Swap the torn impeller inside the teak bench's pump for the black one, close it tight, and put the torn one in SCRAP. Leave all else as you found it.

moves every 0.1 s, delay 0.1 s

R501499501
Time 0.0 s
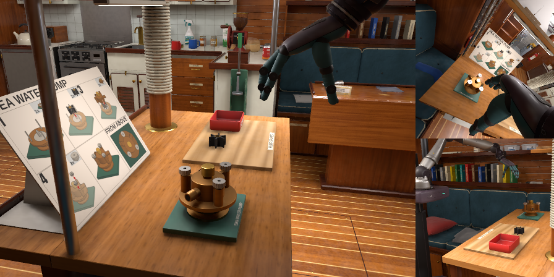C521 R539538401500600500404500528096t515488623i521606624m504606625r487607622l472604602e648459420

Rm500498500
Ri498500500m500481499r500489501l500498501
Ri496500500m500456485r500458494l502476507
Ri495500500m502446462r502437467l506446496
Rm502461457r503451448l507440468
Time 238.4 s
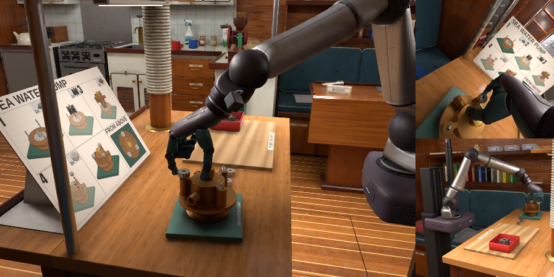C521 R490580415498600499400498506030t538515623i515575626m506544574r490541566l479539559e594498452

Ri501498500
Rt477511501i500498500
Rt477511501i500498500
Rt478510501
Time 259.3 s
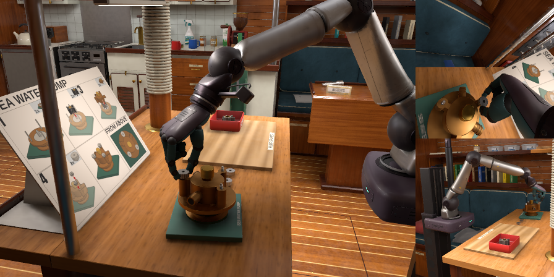C521 R487581414500600499415499448010t508530623i516563626m507545563r490543556l478542551e584503470

Rt501495500i500504500
Rt504492500i500507499m500499505r500498504l500499501
Rt504495501i499507499m500498507r500499503l501498505
Rt504498501i499503500m500499507r500498507l500499504
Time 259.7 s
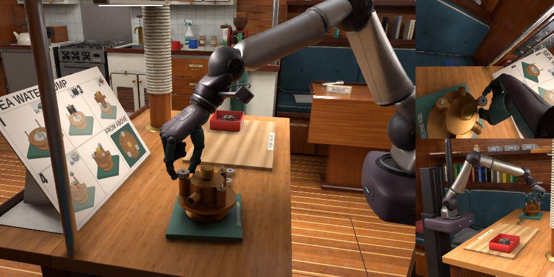C521 R487581414500600499415499448020t512522624i516571625m507543568r490542558l478540553e585503470

R502497500m499500506r500499504l500499503
R502486501t502501500r500500503l500500502
R503474503r500500502
R507468512500498500500r500500502l501500502
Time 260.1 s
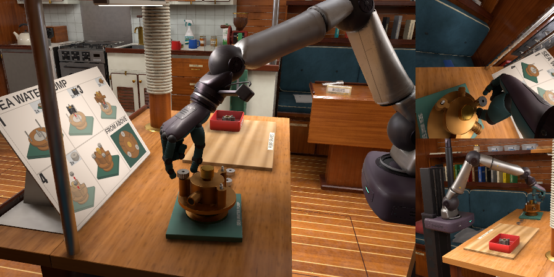C521 R487577414500600499415499448020t514523624i515572626m506543573r490541563l478540557e586502470

R514471524500497500500t501499500m500500501r500500502
R522479540500496500500r500500502l500500502
R529488551500495500500r500499501
R533494558500494500500r500499501
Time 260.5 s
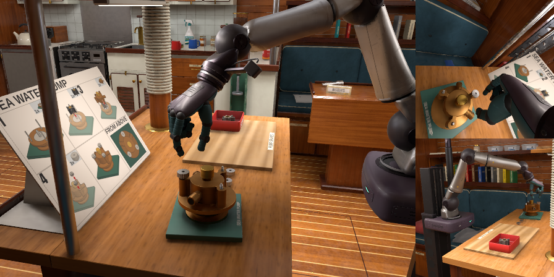C521 R494569425500600499417499445020t515522624i515572626m506543574r490541566l478540559e595497476

R535498561500493500500t500499500i500501500
R535501562500494500500
R534505561500494499500
R532514557500494499500
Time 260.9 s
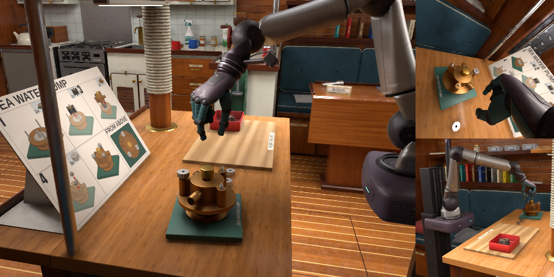C521 R506570446499600499421499439022t515521624i515573626m506543574r490540566l478540559e609494484

R529523551500494499500t500499500
R524536542500494499500
R519544532501495500500i500501500
R512549521
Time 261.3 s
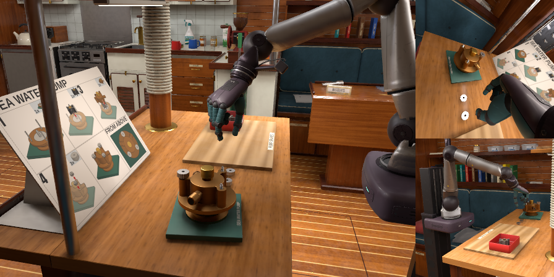C521 R514580461500600499426499433022t515521624i515573626m506543574r490540566l478540559e613494491

R508547512
R504539505500499500500
R502530502
R501517500
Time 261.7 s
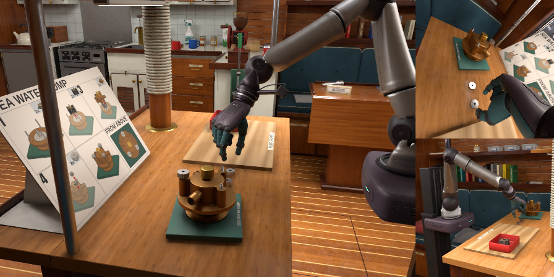C521 R516595464500600500427500432023t515521624i515574626m506543574r490540566l478540559e609498498

hold
R501501500
hold
hold
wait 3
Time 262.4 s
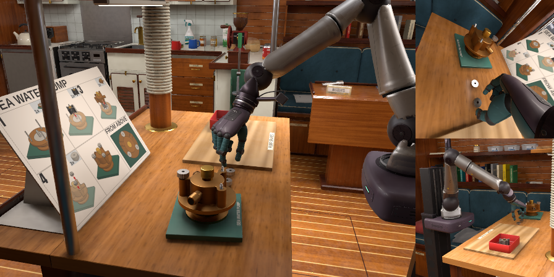C521 R516597464500600500427500432023t515521624i515574626m506543574r490540566l478540559e608499498

hold
R501508500t500501500i500499500
R501517500i500498500
R501522500t500505499i500494499m500500499r500500499
R501520500t500501500i500498500m500501500r499500500
R501512500t500504499i500495499r500500499
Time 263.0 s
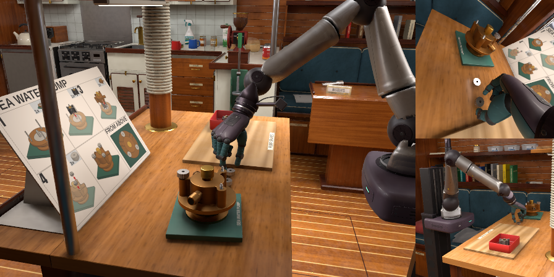C521 R516602464500600500427500432018t515523624i515570625m506543573r490540566l478540559e605501501

Rt500498500i499500500r500500501
Rt500500501i500501500m500500501
Rt500503501i500495501
Rt500511500i501489500
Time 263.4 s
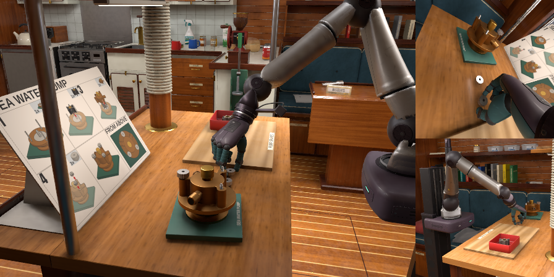C521 R516605464500600500427500432019t515523624i515570625m506544574r490540566l478540559e604502502

Rt500510500
Rt500506499i500495498m500500499r500500499
Rt501509497i501492497m500500497r500500497l501500498
Rt501512496i501489496
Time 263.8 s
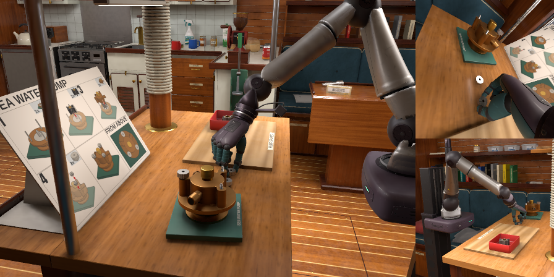C521 R516605464500600500427500432010t515529625i515564626m506544574r490540566l478540559e604502502

Ri502489497m500500497r500500497l501501497
Rt501512497i502488497m500500497r500500497
Rm500500497r500500497l500500498
Rm500500497r500500497l500500498
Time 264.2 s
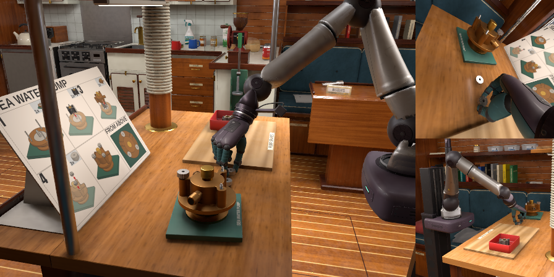C521 R516605464500600500427500432009t515530624i516563626m506544570r490540562l479540556e604502502

hold
Rm500500497r500501497l500501498
R501497500
R501485500m500500497r500501498l500501498
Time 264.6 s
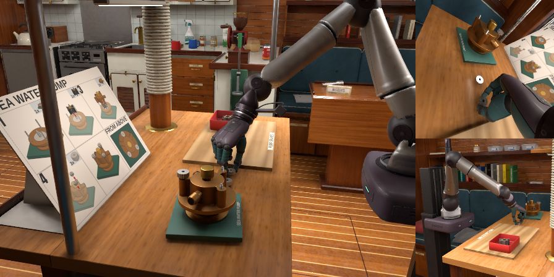C521 R516605464500600500427500432009t515530624i516563626m506544566r490541558l478541553e604502501

R501469499500498500500
R500453497500489500500m500501498r500501498l500501498
R500443494500479500500
R499439489500470500500
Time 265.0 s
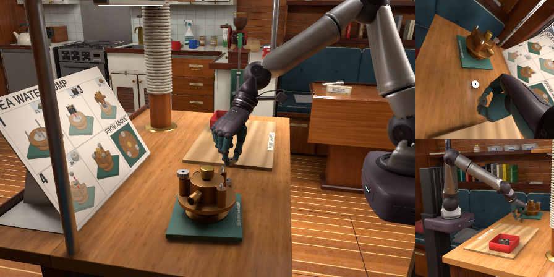C521 R516591463500600500434500425009t515530624i516563626m506545564r490542556l478542551e609499499

R499440484500467500500m500500499r499502499
R498449476500467499500
R497459468500469499500
R495473459500469499500
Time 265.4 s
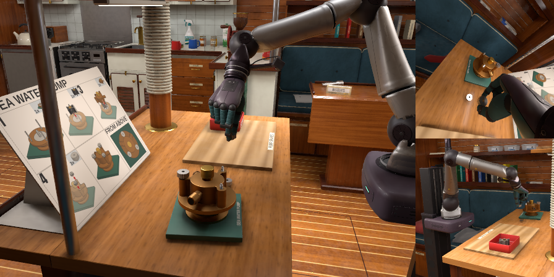C521 R515573456500600500467500406009t515530624i516563626m506545563r490543555l478542551e604501500

R495483452500469500500
R494492445500467500500
R493497440500466500500
R493499436500464500500
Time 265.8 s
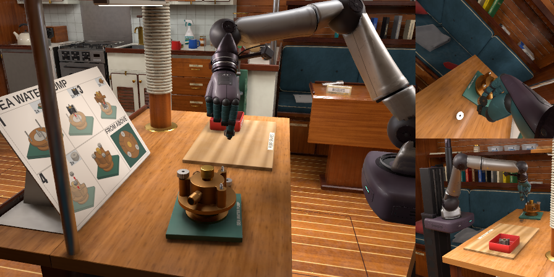C521 R512569438500600500505500400009t515530624i516563626m506545563r490543555l478542551e588508498

R493500436500464500500
R494500438499465500500
R494500442500467500500
R495501449500471500500
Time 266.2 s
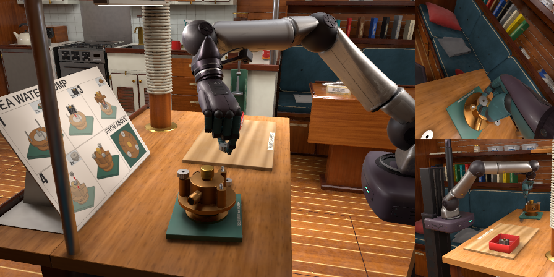C521 R508569416500600500546500411009t515530624i516563626m506545563r490543555l478542551e569520484

R496503457500475500500
R497507469500482500500
R498509480500488500500
R500507490500494500500
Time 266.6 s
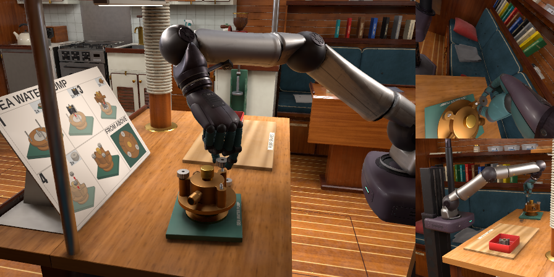C521 R506571404500600500567500425009t515530624i516563626m506545563r490543555l478542551e559529469

hold
hold
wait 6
R501500501
R501503501
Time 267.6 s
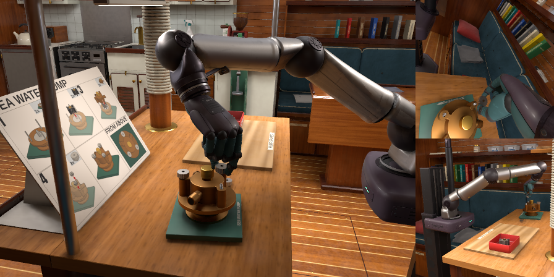C521 R506572402500600500568500427009t515530624i516563626m506545563r490543555l478542551e559530467

R501505501
R501506501
R502506501
R502506501
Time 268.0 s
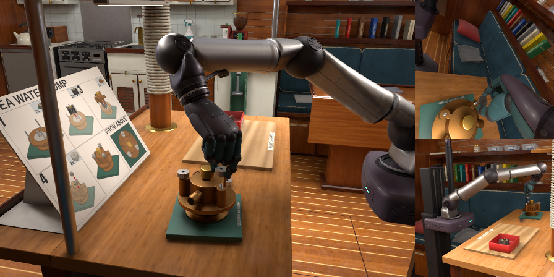C521 R506575402500600500568500427009t515530624i516563626m506545563r490543555l478542551e558530468

R502506501
R501506501
R501506501
R501506501
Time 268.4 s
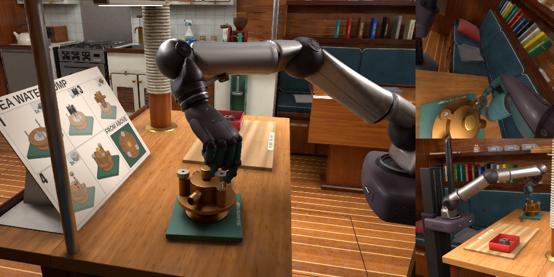C521 R506577403500600500568500427009t515530624i516563626m506545563r490543555l478542551e558530469

R501506501
R502506501
R502506501
R502505501
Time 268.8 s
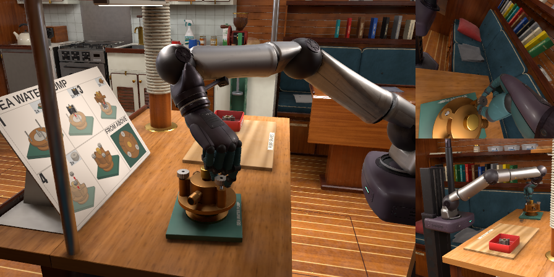C521 R506579403500600500568500427009t515530624i516563626m506545563r490543555l478542551e558531469

R501503501
hold
hold
R501500501500523501500
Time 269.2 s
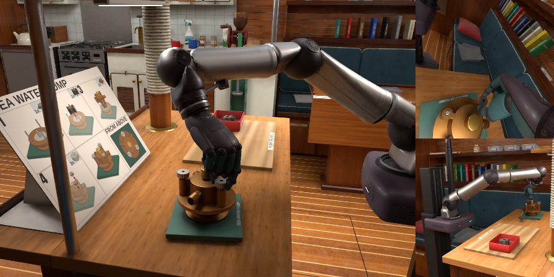C521 R506580403500600500568500427009t515530624i515563626m506545563r490543555l478542551e558531470

R501499501500547501500t501515496i502485495e527467540
R502499502500566501500t501516495
R502499501499572500500
R502500501499573500500t502516495
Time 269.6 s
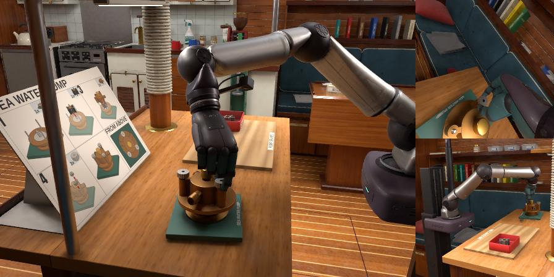C521 R506580403500600501511501401009t514530624i515563626m506545563r490543555l478542551e570517481

R502500501499573501500
R502500501500568501500
R502500501500562501500
R502500502499557501500
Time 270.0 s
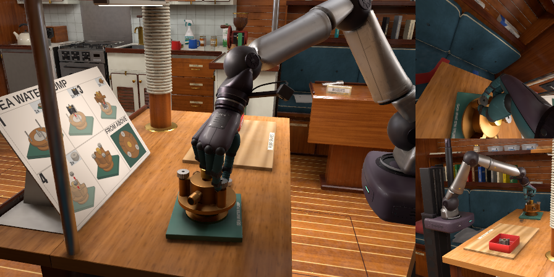C521 R507581403501600501429501429009t514531624i515564626m506545563r490543555l478542551e591499472

R502499502499554501500
R502499501500552501500
R502499501500552501500
R502499501501553501500
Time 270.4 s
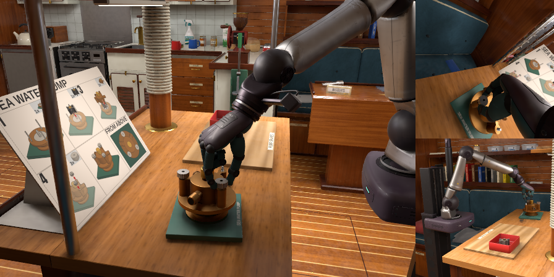C521 R507581403501600499401501484008t514531624i515564626m506545563r490543555l478542551e602494454

R502498501501556501500
R502499501501561501500
R502499500501567500500
R502499500502571500500
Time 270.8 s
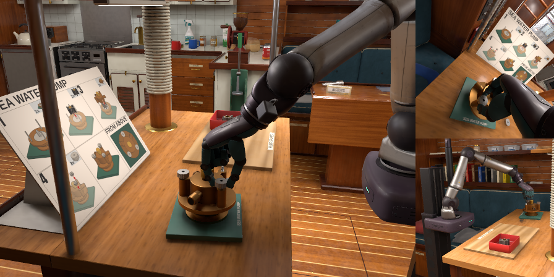C521 R507581403501600498416501554009t515531624i515564626m506545563r490543555l478542551e603497439

R501499500502572500500
R502499500501572500500i503483495
R502499500501570500500t501512497i502486496
R502499500501552500500t501505499i501495499
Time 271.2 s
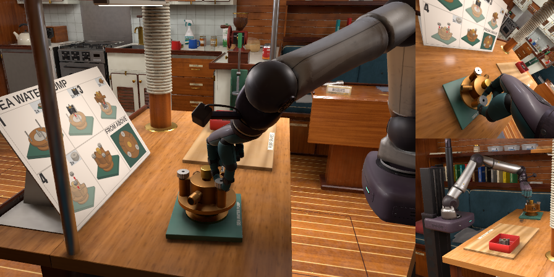C521 R507581403499600499475500597009t515531624i515564626m506545563r490543555l478542551e591510422

Rt500499500i499501500
R502499501500490499500t501498500i500503500e503493506
R502499502499459499500t501495500i500505500
R502497502499437499500t500494500i500505500m500500502r500499502l500499501
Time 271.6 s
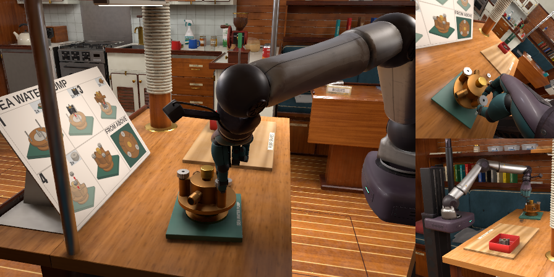C521 R506581403500600500481500598014t516528624i515567626m506545563r490543555l478542551e589512422

R502496502500429500500t500496500i500503500m500498507r500498506l501497503
R501496501500427501500m500499509r500498504l501498506
R501496501500427501500i500502500m500498505r500499507l500499503
R502496500499431501500m500499503r500499505l500500502
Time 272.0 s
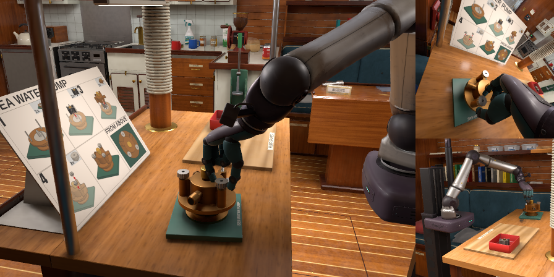C521 R507580403501600500414501552018t516524624i515570626m507543571r490541561l478540555e601498437

R502497500499437501500m500500502r500499504l500500502
R501498500499442501500r500500502
R500499501499446501500m500501502
R500498501499449501500i500499500l501500502
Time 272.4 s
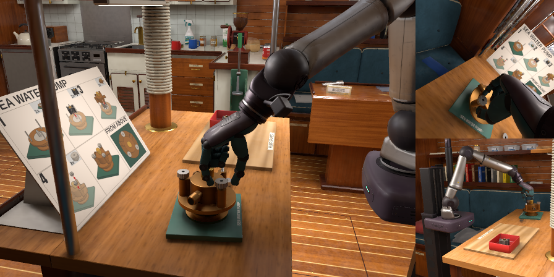C521 R507580403502600501402502483018t516524624i515571626m507543573r490540566l478540557e603493452

R500498501499450501500
R500498501499449501500
R500498501499447501500l500499501e459522553
R500497501498442500500
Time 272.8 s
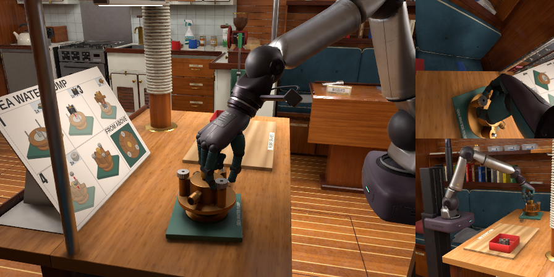C521 R507580403501600502429502430018t516524624i515570626m507543574r490540566l479540559e594497467

R500497500498436500500
R500497500498430500500
R500499501498428500500
R500501501498427499500
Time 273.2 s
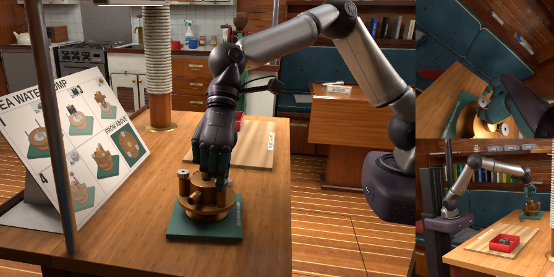C521 R507579402499600501499501400018t516524624i515570626m507543574r490540566l478539560e574513480

R500503501499427499500t500501500i500498500
R501503501499441499500t500512500i501488500
R501502501500463499500
R502499502500498499500t499507500i500493499
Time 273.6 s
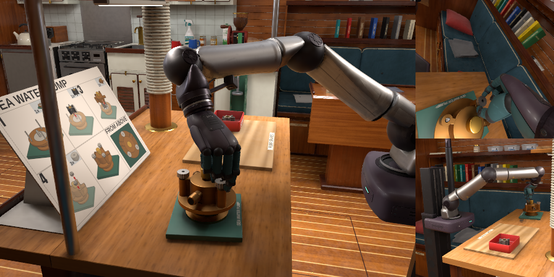C521 R506580402500600499564500424010t515528625i516564627m507543574r490540566l478539560e559530471

R502499502501532500500t500504498i500494497
R502499502500557500500t500510496i501488496m500500498r500500498l501501498
R501499502500569500500t503516494i503483494m500500497r500500497
R501499502499572500500t503517495m500500497r500500497l501500497
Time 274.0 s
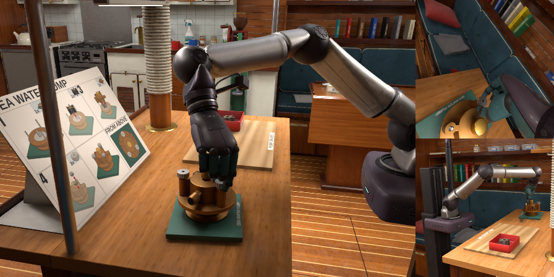C521 R506580402500600501520501402010t514529624i515563626m507543572r490541564l479540558e569518479

R502499502499573501500i503483495m500500497r500500497l501500498
R502499502499570501500m500500497r500500497l500500498
R502499502500565501500t504516496m500500497r500500497l500500498
R502499502500559501500
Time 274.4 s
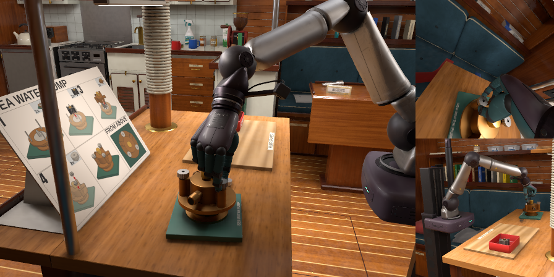C521 R506581403501600501434501425009t513530624i516563626m507544568r490540560l479540555e589500473

R502498502500555501500t505515496i502482494m500500497r500501497l500501498
R503498501500553501500
R503498501500552501500m500500497r500501497l500501498
R503498501500552501500
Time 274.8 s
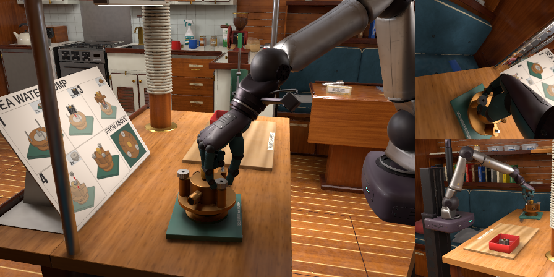C521 R506581403501600500405501470009t516530624i515564626m507544565r490541558l478541553e602494455

R503498501500553501500
R502498500501557501500t501514496m500501498r500501499l500501499
R502498500501563501500
R502498499502569501500
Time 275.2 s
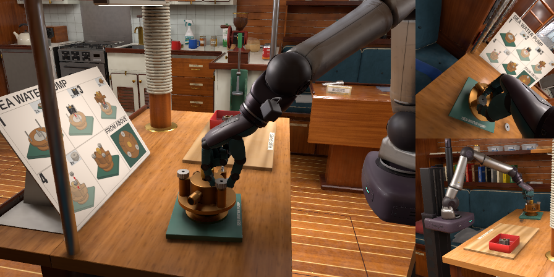C521 R507581403501600499406501535009t517530624i515564626m507544563r490542556l478542551e604496440

R502498499501572501500
R502498499501573500500
R502498499501573500500
R502498499501563499500t501509498i502490497
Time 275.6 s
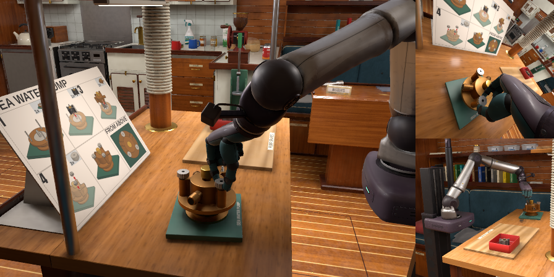C521 R507581403500600499465501594010t516529624i515563626m507545562r490542556l478542551e593508424

R502498499501541499500t500501500i500499500
R502498500500520500500t501498500i500502500
R502498500500507500500t501496500i499504500
Rt501494499i500507499m500500502r500499502l500499501
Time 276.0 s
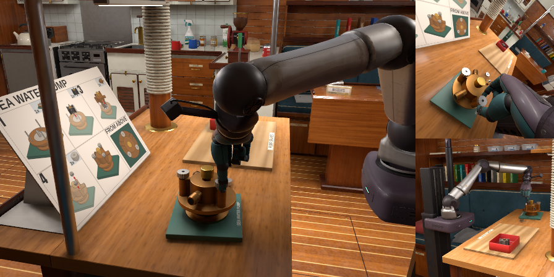C521 R507580403500600500501500600014t516527625i515566626m507545562r490542556l478542551e586517419

Rm500499505r500499504l501498503
Rt499498500i500502500m499500507l501497504
Rm499500506r500499506l501499505
R501499501500489500500i500499500m500500506
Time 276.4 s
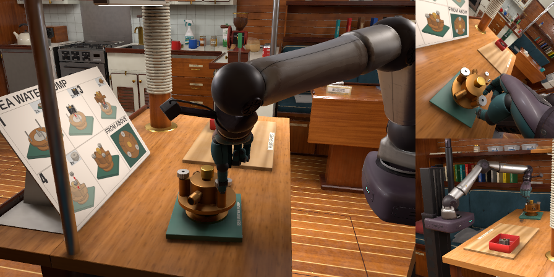C521 R507580403500600500502500600020t515523624i515571626m506544569r490541561l479539556e585517419

R501499501500467500500t500501500m500500502r500500504l500500503e521474515
R502498501500445500500t500501500m500500502r500500502
R502496502500432500500i500499500m500500502r500500502l500500502
R502496501500428500500
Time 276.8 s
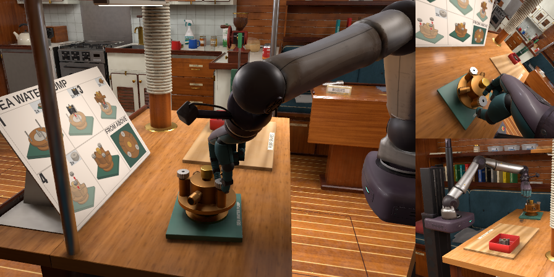C521 R507580403501600500453501588018t515524624i515569625m506544573r490540565l479539559e595506426

R501496501500427501500i500501500
R501497501499429501500
R502497501499435501500
R501497501499440501500
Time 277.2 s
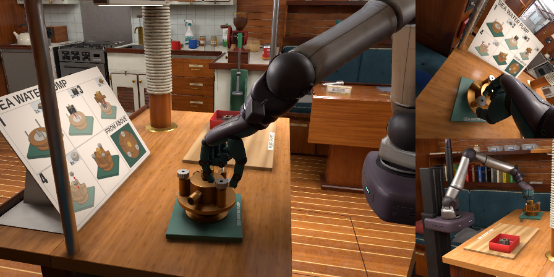C521 R507579403501600500401501515018t515524624i515570625m506544574r490540566l479539560e604495443

R501498500499445501500
R500498501499448501500
R500498501499451501500
R500499501499450500500
